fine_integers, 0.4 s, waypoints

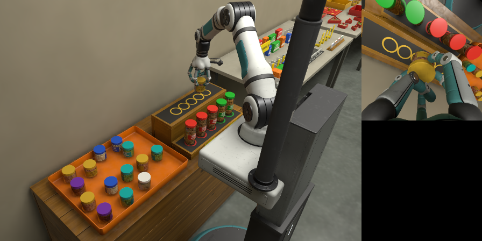R 580 -349 303, -1 0 -100, 42 91 0, 49, tips 0 28 100, 33 -12 148, 21 28 147, -21 28 147, -33 -12 149. Base. Camera -261 839 1141, 50 -62 -61, -76 -65 4
58034,-34915,30269,-6804,-30558,-32,4896,0,2805,9974,3349,-1174,14821,2107,2774,14683,-2067,2769,14746,-3298,-1211,14857,0,0,0

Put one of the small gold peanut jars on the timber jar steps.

62187,-46996,26523,-2423,-31291,52,3392,0,2804,10045,1634,-563,14137,1485,2082,14398,-1421,1995,14431,-1572,-580,14184,-6,19,2
